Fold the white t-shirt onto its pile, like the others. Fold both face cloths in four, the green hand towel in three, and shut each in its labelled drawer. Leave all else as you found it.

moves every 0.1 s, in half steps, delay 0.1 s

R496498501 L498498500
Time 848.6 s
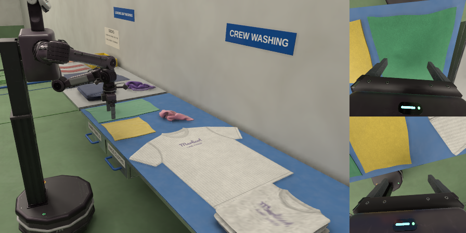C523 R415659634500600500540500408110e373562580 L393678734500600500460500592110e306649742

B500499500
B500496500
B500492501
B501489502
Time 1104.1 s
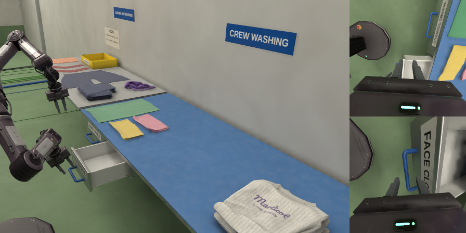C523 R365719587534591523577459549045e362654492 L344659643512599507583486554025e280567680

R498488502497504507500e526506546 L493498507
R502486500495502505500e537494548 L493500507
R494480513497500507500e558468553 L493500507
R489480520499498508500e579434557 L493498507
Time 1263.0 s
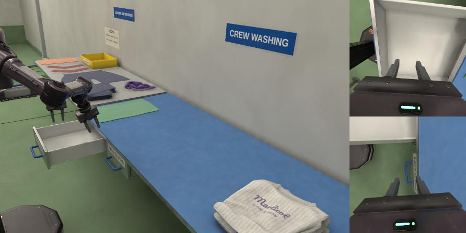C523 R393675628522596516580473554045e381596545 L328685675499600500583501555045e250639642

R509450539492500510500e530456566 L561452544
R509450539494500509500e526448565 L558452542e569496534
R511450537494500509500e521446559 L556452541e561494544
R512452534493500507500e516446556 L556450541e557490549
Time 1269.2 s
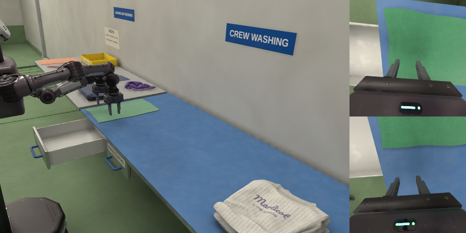C523 R409679687500600500583500556045e373594622 L379679734500600500583500555045e301654698

B520541499
B514531500
B508519500
hold
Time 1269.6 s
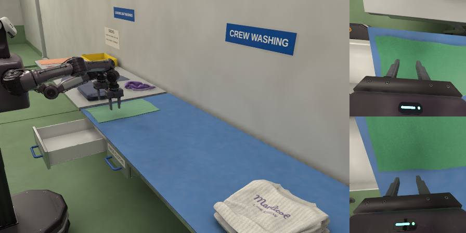C523 R406679708500600500583500556045e370593643 L375679756500600500584500555045e298654720

hold
hold
hold
hold
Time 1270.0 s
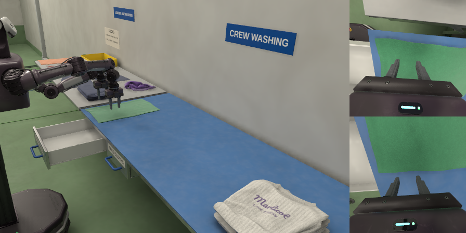C523 R406678707500600501583499556045e370593643 L376678754500600501584500555045e298654720

R496500503
hold
hold
hold
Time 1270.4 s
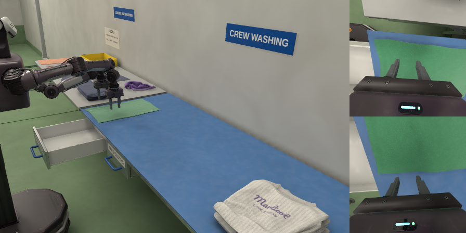C523 R406679708500600500583500556045e370594643 L375679756500600500584500555045e298654720

hold
R498504502 L501504504503500495500
R499508506 L502508510506500489500
R500514510e483512529 L502510514509500484500
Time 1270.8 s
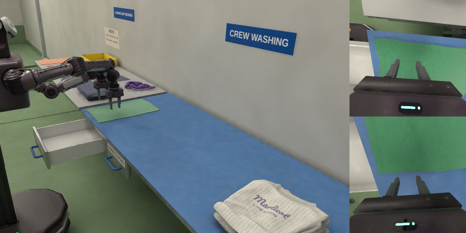C523 R406679709500600500583500556045e369594645 L376679756502600502584497555045e296655720

R500518512e480516534 L507514515513500481500
R500518514e478524536 L507516517515500479500
R502518512500502500500e472528539 L507516517515500479500
R502518512 L507514517515500479500
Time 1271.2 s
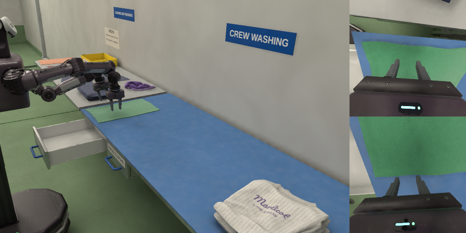C523 R407683712500600500583500555045e366598651 L378683760517598512582480554045e290662720

R500518512 L507514517515500481500
R499514508 L506510511511500484500
R499508504 L503506508506500489500
hold
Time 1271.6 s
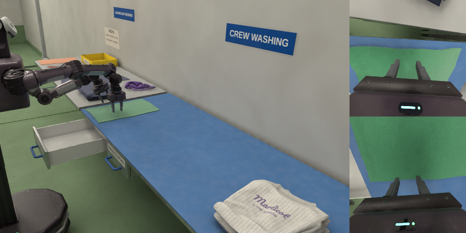C523 R408687715500600500584500555045e362602656 L379685763529594520578465551045e285665721

L498500498502500498500
hold
hold
hold
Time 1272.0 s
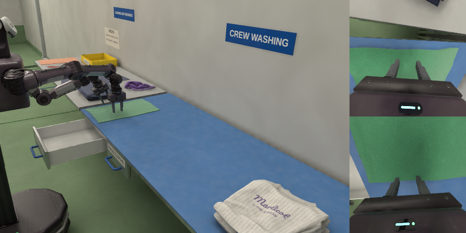C523 R408687715500600500584500555045e361602657 L379686764531593521578462551045e283666721

hold
hold
R495498493
hold
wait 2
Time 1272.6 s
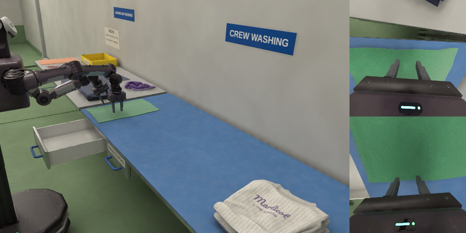C523 R408687715500600500584500555045e362602656 L379686764531593521578462551045e283666721

L500498500
hold
Le512488510
hold
Le515484516
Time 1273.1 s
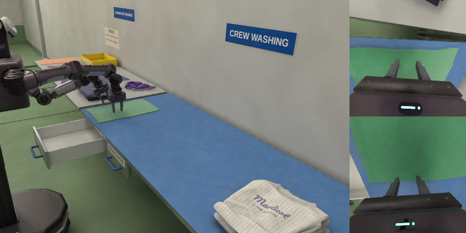C523 R408687715500600500584500555045e362602656 L380686764531593521578462551045e284665722

Le518478519
Le516478520
Le514476522
Le514474524
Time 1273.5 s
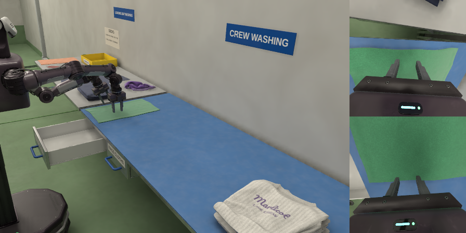C523 R408687715500600500584500555045e362602656 L380686764531593522577462551045e287661725

Le515472528
Le514470532
Le509466537
Le505464542
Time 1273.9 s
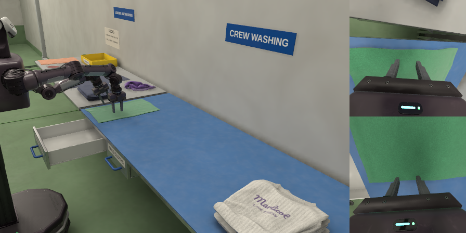C523 R408687715500600500584500555045e362602656 L380686764531593522577462551045e289658729

Le502462546
Le500470536
hold
hold
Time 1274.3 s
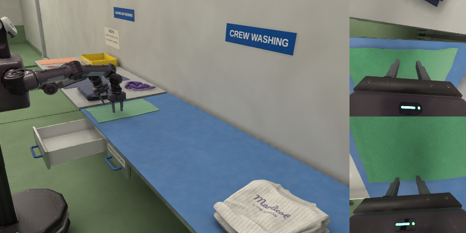C523 R408687715500600500584500555045e362602656 L380686764531593522577462551045e289651737

L504500499502500498500
L511504506505500493500
L518508511508500488500
L521510513510500486500
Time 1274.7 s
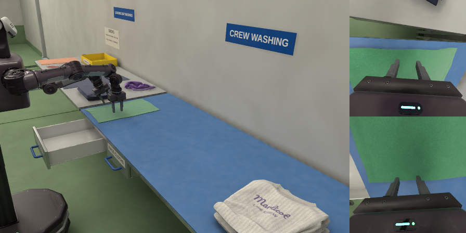C523 R408687715500600500584500555045e362602656 L381687765533592523577460550045e287652739

L516508509508500488500
L511504506505500491500
L507502503503500493500
hold
